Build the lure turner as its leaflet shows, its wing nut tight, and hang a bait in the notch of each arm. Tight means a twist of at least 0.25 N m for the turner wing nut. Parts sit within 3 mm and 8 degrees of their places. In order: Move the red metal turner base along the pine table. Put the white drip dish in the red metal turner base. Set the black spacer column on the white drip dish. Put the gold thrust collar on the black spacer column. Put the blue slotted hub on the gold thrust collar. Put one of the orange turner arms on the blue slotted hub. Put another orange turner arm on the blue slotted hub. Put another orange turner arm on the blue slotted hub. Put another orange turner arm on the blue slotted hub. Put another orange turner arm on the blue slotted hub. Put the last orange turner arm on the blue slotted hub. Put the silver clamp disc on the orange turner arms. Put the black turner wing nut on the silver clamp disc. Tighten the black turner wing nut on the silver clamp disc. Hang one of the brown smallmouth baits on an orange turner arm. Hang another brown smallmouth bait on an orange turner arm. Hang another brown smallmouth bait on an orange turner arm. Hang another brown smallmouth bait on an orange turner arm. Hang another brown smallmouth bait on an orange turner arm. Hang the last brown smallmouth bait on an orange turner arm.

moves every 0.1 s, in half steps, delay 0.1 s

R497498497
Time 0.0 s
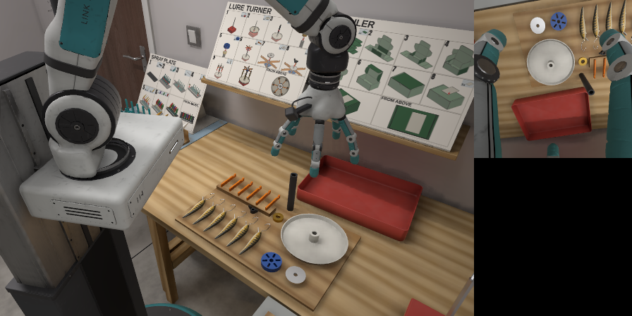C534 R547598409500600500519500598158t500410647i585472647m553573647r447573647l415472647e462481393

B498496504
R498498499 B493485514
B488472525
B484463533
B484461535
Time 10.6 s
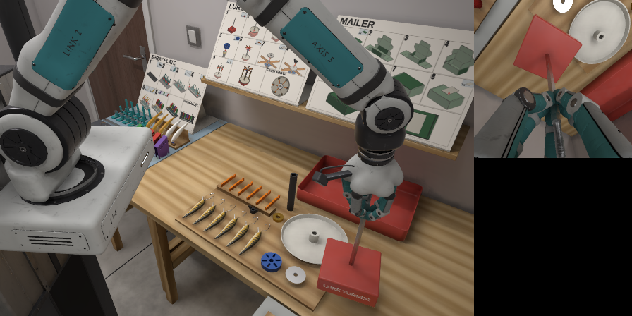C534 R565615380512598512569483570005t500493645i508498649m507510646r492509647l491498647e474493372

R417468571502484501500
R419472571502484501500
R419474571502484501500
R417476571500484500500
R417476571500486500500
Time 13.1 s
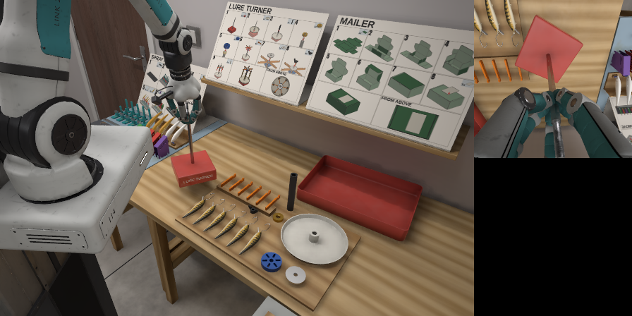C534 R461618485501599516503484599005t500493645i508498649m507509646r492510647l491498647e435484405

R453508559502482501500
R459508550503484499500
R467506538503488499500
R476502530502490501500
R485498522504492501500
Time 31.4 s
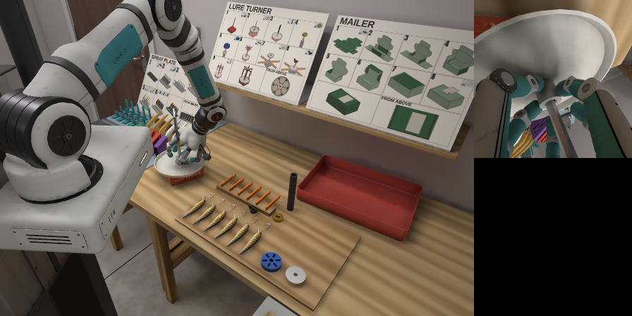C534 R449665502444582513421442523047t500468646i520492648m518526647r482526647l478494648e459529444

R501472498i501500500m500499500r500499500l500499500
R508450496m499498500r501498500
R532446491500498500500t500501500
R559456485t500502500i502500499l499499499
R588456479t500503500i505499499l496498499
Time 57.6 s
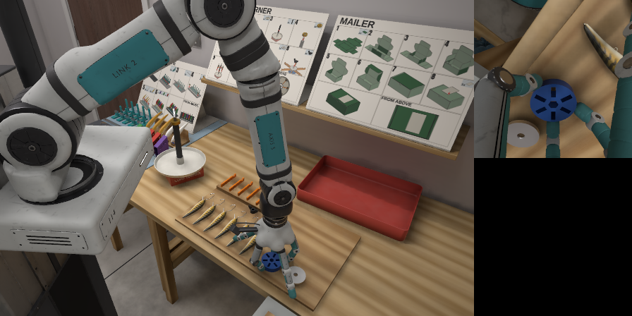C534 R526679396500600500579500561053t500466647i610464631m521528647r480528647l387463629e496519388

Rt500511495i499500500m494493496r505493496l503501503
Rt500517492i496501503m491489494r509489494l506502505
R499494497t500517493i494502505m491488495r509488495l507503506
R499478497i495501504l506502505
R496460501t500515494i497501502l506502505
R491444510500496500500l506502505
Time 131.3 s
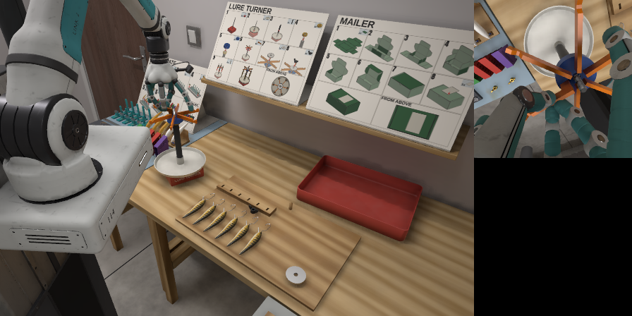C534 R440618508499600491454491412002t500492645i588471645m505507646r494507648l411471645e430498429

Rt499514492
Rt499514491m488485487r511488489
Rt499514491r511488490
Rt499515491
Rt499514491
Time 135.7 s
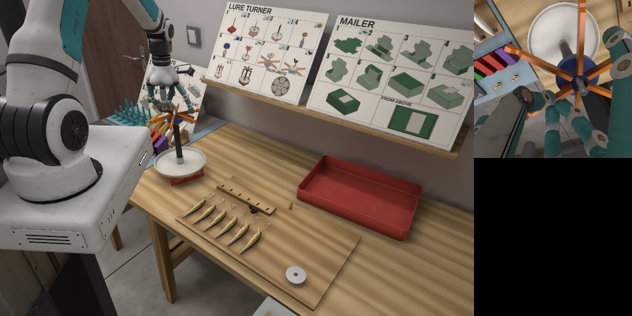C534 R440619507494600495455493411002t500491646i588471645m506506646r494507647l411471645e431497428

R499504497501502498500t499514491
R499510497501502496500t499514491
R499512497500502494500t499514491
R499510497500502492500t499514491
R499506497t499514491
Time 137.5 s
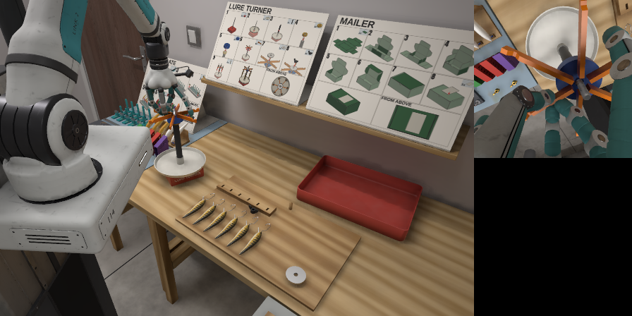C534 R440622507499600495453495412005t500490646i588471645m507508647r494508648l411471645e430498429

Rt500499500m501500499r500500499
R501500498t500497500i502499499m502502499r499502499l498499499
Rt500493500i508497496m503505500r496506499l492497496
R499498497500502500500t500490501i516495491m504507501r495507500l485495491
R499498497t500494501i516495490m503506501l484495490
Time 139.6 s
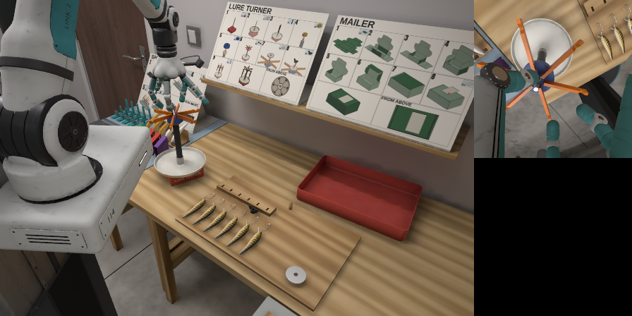C534 R455610492499600495436496423069t500457647i612464629m525534646r475534647l388463630e434488414

R587528409501536498500m502502500
R584534411501536498500m501501500
R582538410499536497500
R580540410499536497500
R578544411501536496500
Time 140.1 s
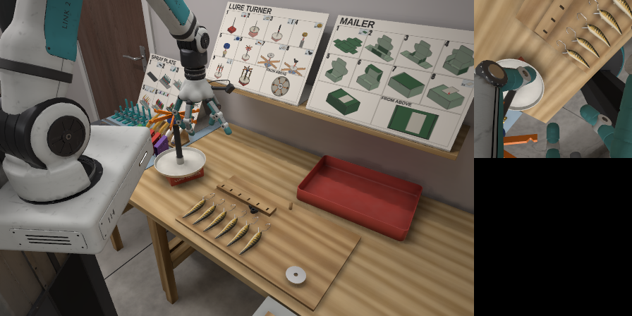C534 R477620468499600496414497449073t500455647i612464629m526536646r474536647l388463630e442486406

R576548410501534496500
R574550410501534498500
R571552411501532498500
R569554411501530498500
R569554411501528496500
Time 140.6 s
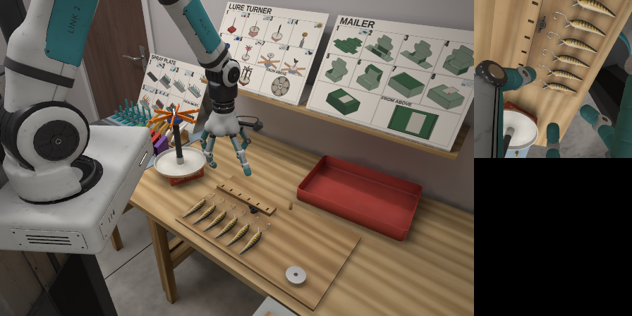C534 R497634444499600498403498478073t500455647i612464629m526536646r474536647l388463630e455489403

R568556408499526496500
R566556407499524497500
R568554408501522498500
R568554408501520498500
R566552407501518498500
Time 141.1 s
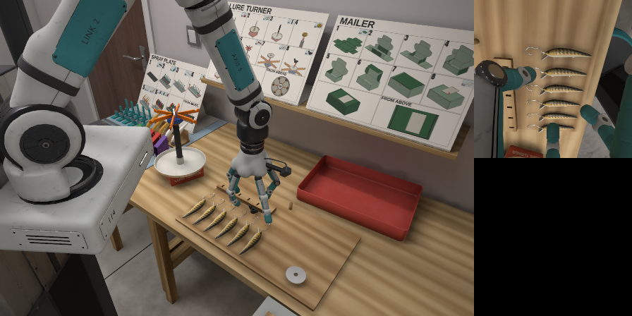C534 R516649419499600499400499500073t500455647i612464629m526536646r474536647l388463630e473497397

R566552407501518498500
R567550406501518498500
R568550408499516497500
R568550410499518497500
R560544420501518498500
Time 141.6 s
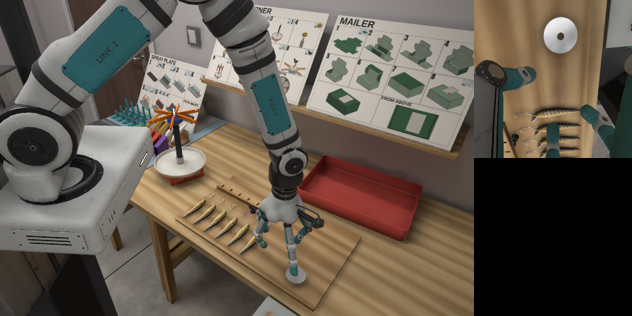C534 R534663395499600500401499517073t500455647i612464629m526536646r474536647l388463630e490509385

R547536435501516498500
R529522459499510497500
R512508483
hold
hold
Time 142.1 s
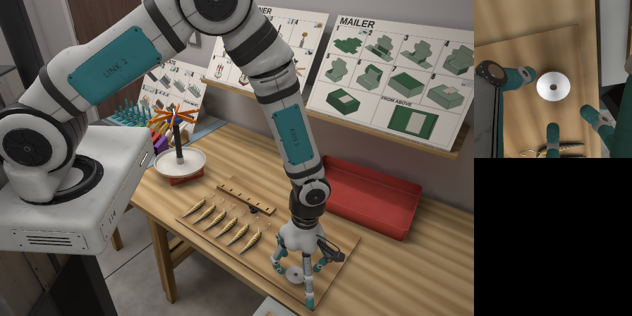C534 R541669385500600500403500525073t500455647i612464629m526536646r474536647l388463630e495515380

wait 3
R498498499
hold
hold
R499520497t500502500m499499500r501498500
R497542497t500505500m497496500r503496500
R497546497t500505500r503496500
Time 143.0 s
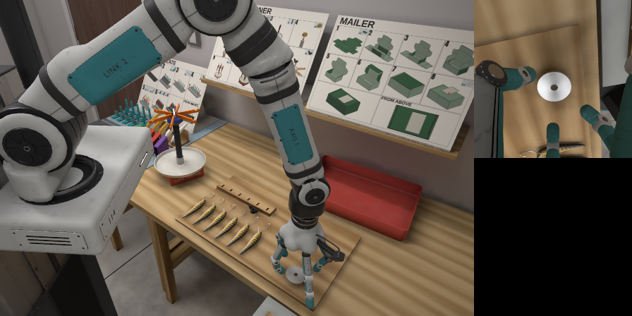C534 R541672385500600500403500525072t500456647i612464629m526536646r474535647l388463630e497519380

R498536499t500505500m497496500r503496500
R498520499t500505500m497496500r503496500
Rt500505500m497496500r503496500
Rt500505500m497496500r503496500
R499498497t500505500m497496500r503496500
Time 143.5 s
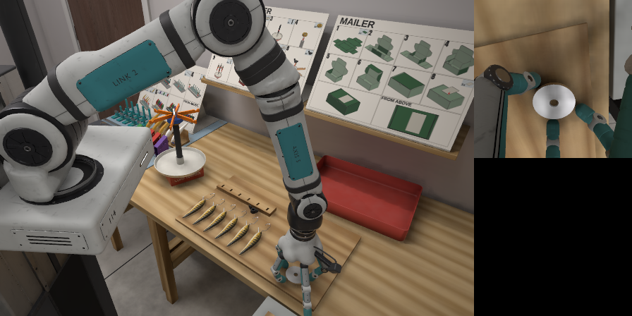C534 R541679385500600500403500525056t500465647i612464629m521529646r479529647l388463630e500523380

Rt500505500m497496500r503496500
Rt500505500m497496500r503496500
Rt500502499m499499499r501499499
Rt500506497i498501502m497496498r503496498l501501501
Rt500510495i495502505m495492496r505493496l504502504
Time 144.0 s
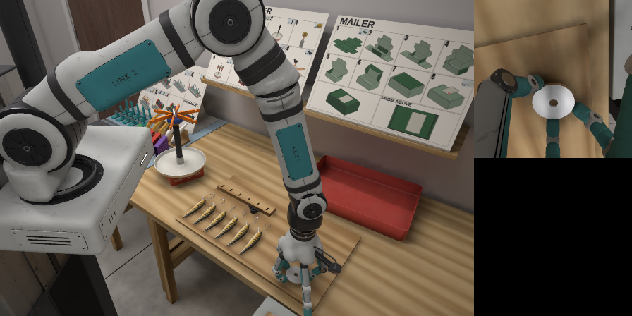C534 R541679385500600500403500525049t500468647i612464630m520527647r481526647l388464630e500523380

R498496499t500511495i494502505m494491496r506492496l506502505
R498478499t500510496i494502505l506502505
R496458501i494502505l506502505
R489446509i494502505l506502505
R478440525500496500500i494502504m494492497l506502505
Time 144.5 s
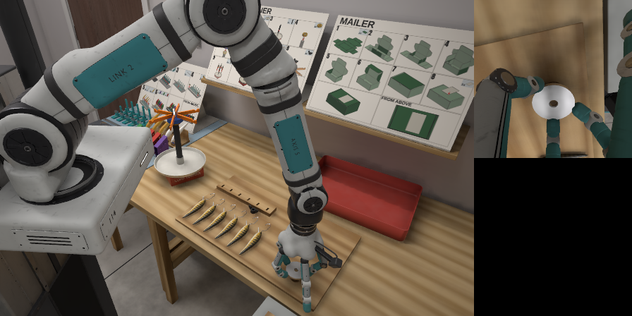C534 R540672386500600500403500525048t500469646i604467637m520527646r482526646l396466637e496517380

R457438550500490500500i493502504
R440438572500486500500
R430440583502484501500i493502504
R429444589501482503500i493502504
R426448590499482502500
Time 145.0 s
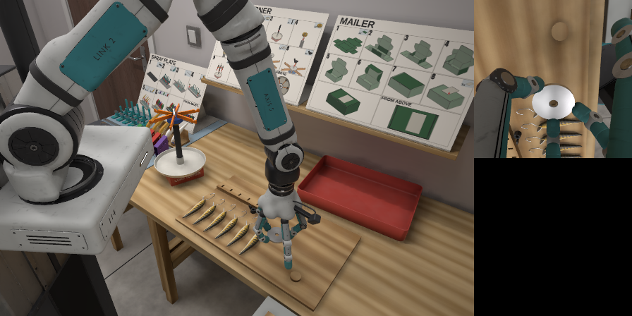C534 R525656406500600500401500512047t500469646i594470643m519527646r482526646l400468640e481502391

R426452592500482500500
R426452592502482501500
R426452592501484503500
R426452592501484503500
R426452592502482501500
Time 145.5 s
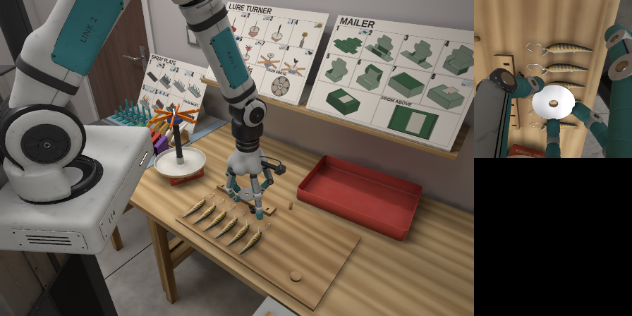C534 R506643431501600499400501496047t500469646i591471645m519527646r482526646l400468640e464492401

R426450592502482501500
R428448591501482503500
R428446591501482503500
R428444591501484503500
R428442591502484501500
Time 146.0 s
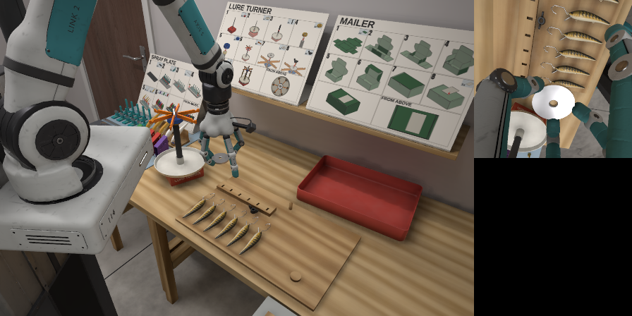C534 R487629456501600500402501480047t500469646i591471645m519527646r482526646l400468640e448487405

R429442589502482501500i498500500m493493496
R427444588501482503500
R426446590499482502500
R426448592499482502500
R424454592501482503500
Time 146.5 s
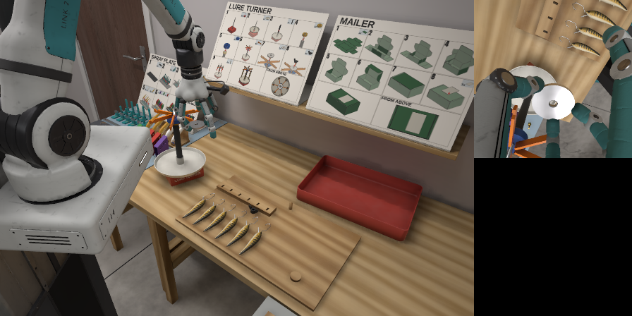C534 R467615481501600499407500464047t500469646i589471645m519527646r481526646l400468640e437486409

R424466590502480501500
R425478586502480501500
R437498568501484503500
R456510549501488503500
R478510523502492501500
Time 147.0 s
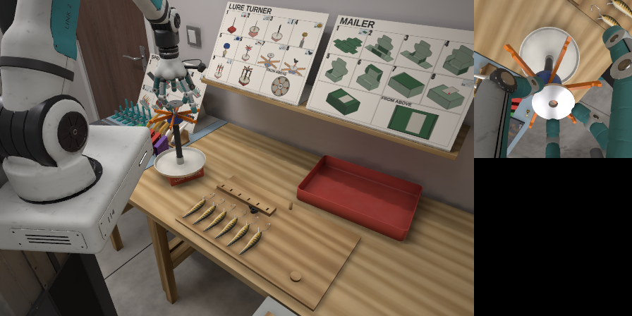C534 R450611502500600500414500449047t500469646i589471645m519527646r481526646l400468640e432491419

R494502505
hold
hold
Rm495492497
hold
hold
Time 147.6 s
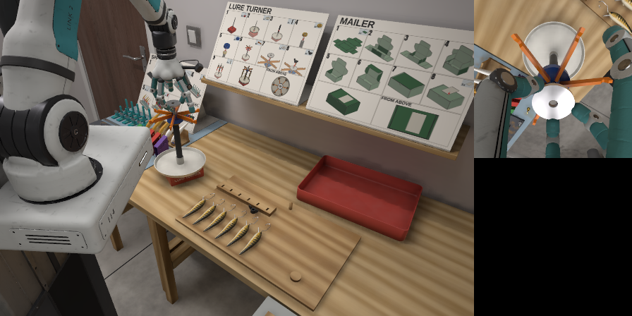C534 R449612503500600500414500448047t500469646i589471645m519527646r481526646l400468640e432491419

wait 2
R501508498498500499500
R503518499
R503522499
R501518498
R499516497501500498500
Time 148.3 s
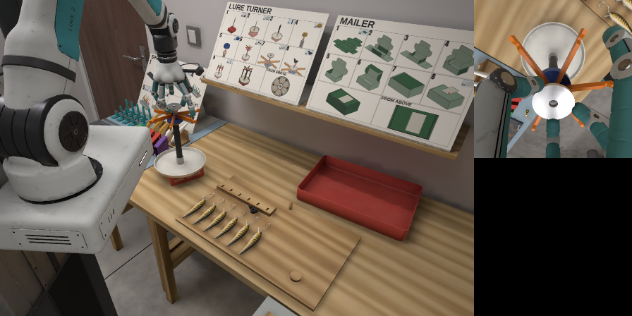C534 R449616503500600499414500448047t500469646i589471645m519527646r481526646l400468640e433493422

R499514497504500495500
R499514497504500493500
R499512496504500493500
R499508497
R499500497
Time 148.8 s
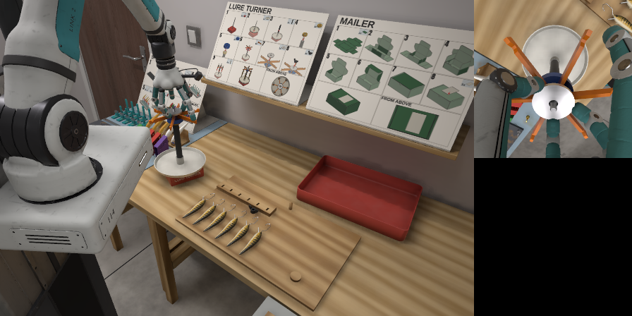C534 R449620503505600502415505448047t500469646i589471645m519527646r481526646l400468640e432493423

hold
hold
Rt500507498m495494498r504494498
R501500498t500502499m498498499r502498499
Rt500500499m500501500r500501500
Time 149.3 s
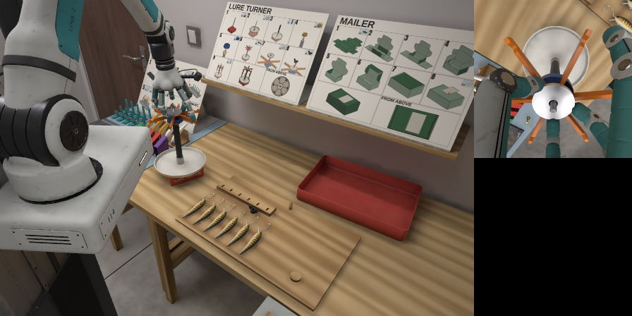C534 R449620503505600502415506448048t500469646i589471645m519527646r481526646l400468640e432493423

Rt500499500
Rm501501500r499501500
Rt500499500
Rt500496500i503499499m502502500r498502500l498499499
R501494496t500493500i510497495m503504500r497504500l495498496
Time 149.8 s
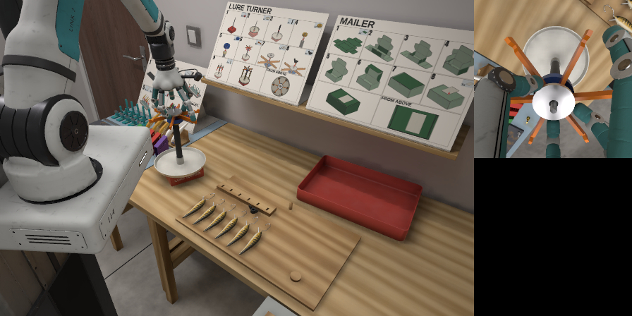C534 R449620503505600502415506448053t500467646i589471645m521529646r480528646l400468640e432493423

R501472498t500492500i513496492l495498496
R502450494i513496492m501502500
R512452481500504500500t500499500i511497492l490497492
R526470462499510502500t500501500i508498494
R550496440499516504500i507498495
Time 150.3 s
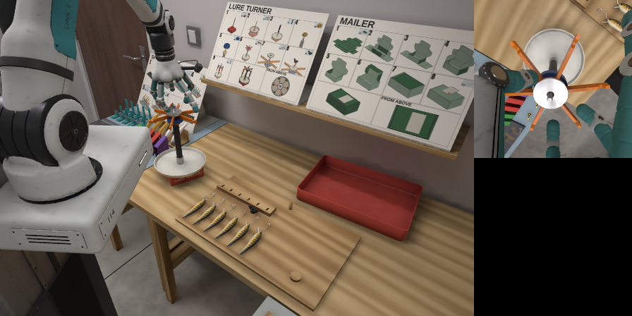C534 R452611499505600502413505451063t500460646i606466634m523532647r477531646l392465634e432489416

R568516423499524504500
R578536415497530503500i504499497l497499497
R581548420497532503500
R581564427497534503500
R579572434497534503500l497499497
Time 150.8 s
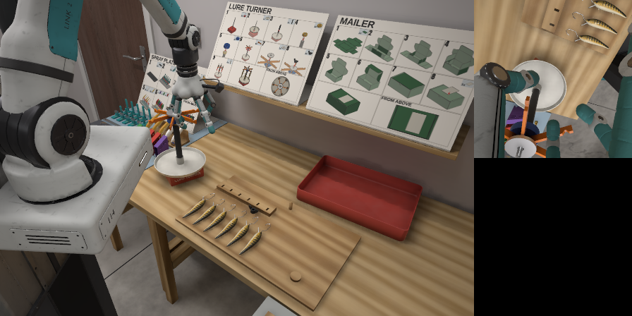C534 R472622478501600499403501477062t500460646i612464630m523532647r477531647l390464631e441488412

R577578440497534503500
R574582443497536501500
R573584445497536501500
R573584445496536501500
R573582441496536501500
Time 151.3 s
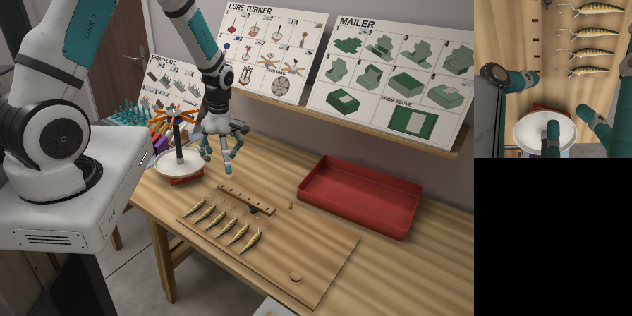C534 R492645463497600496401497510062t500460646i612464630m523532647r477531647l389464631e458499418

R573578439496534499500
R572574436496532499500
R569570440496532499500
R557560451496528499500
R540544464498520499500
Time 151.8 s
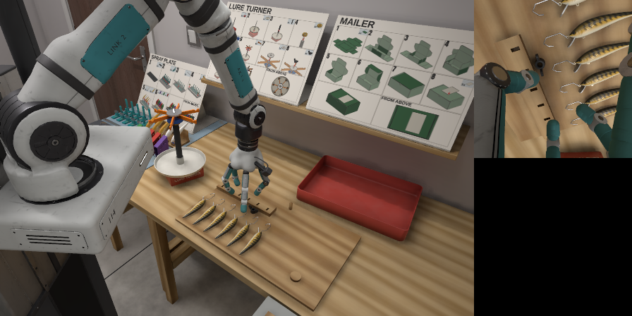C534 R511665448494600494408497539062t500460646i612464630m523532647r477531647l388464631e477513418

R520522481498510499500
hold
R499498497
hold
hold
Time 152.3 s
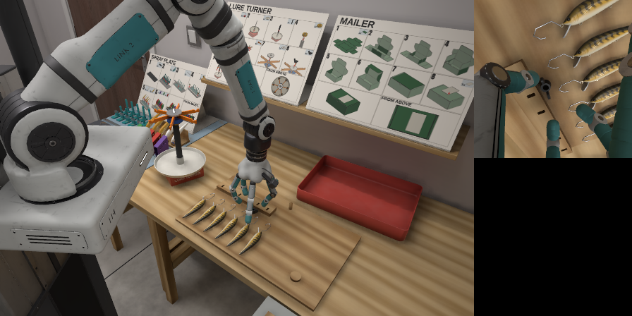C534 R514668445494600493410497543062t500460646i612464630m523532647r477531647l388464631e480516418

hold
R496496499
hold
hold
R496498499
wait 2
R499516497t500502501m498497500r502497500l499499499
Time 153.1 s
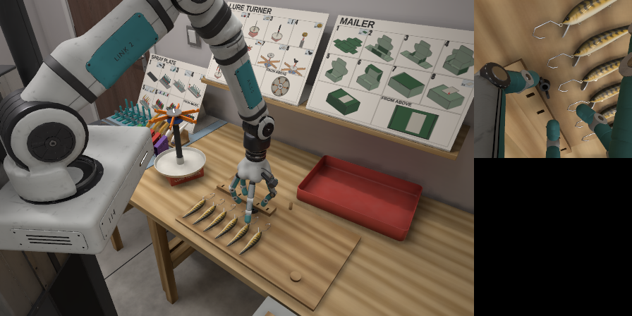C534 R514668445494600493410497543062t500460646i612464630m523532647r477531647l388464631e479516418

R499534497t500504501m497496500r503496500
R499536497t500504500
R499528497t500505500m498496500r502497500l499500499
R497522497t500508497i499500500m497495498r504495498l500501500
R497518497t500501500i500500499m500499500r500499500l499500499
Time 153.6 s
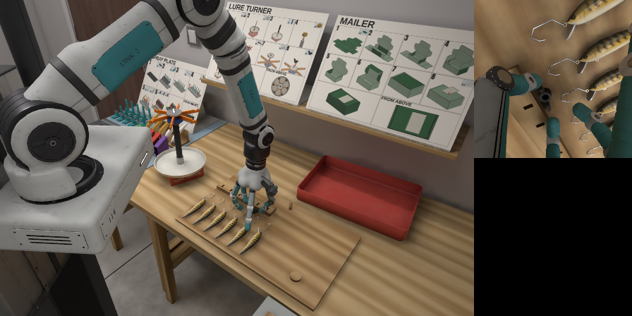C534 R514676445494600493410497543049t500468646i612464630m519526646r481526646l389464631e482522420

R499510497t500503499i500500499m498498499r501498499l499500499
Rt500508497i497501503m495494497r504494497l501500500
Rt500501500i501499500m499500500r501500500l498499498
Rt500496502m502502502r498503502l496499496
Rl497499498
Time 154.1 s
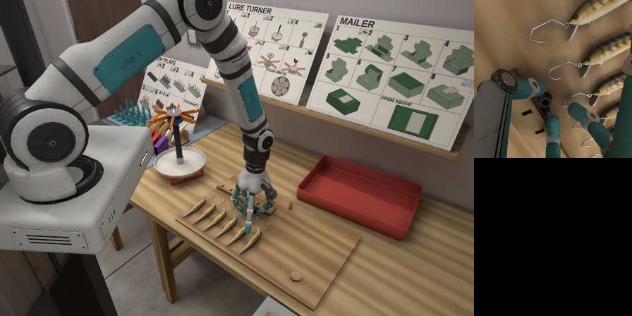C534 R514678445494600493410497543044t500470645i612463630m517524645r483524646l390465632e483523420

R498498499t500499501m501501501r499501501l497499497
R498500499t500504500m498497500r502496500
R498502499t500501500m499499500r500499500
Rt500504499i499501501m497497499r502497499l501500500
Rt500501500i500500499m499499500r501499500l499500499
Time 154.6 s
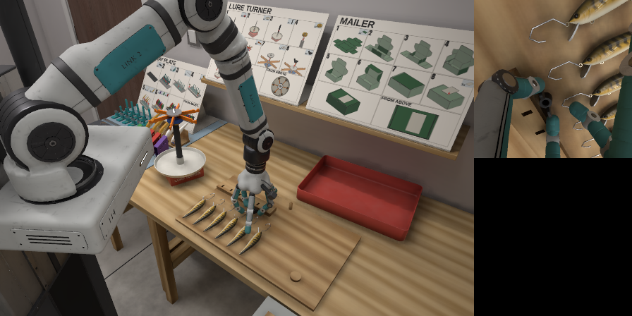C534 R514678445494600493410497543043t500471646i612463630m517524646r482524646l388464630e483524421

Ri500500499r501499500
Rt500504499i499500501m498497499r502497499l501500501
Rt500508497i497501503m496494497r504494497l505501505
R499498497500502500500t500508497i494502505m496494497r505494497l506502505
Ri494502505r505493497l506502505
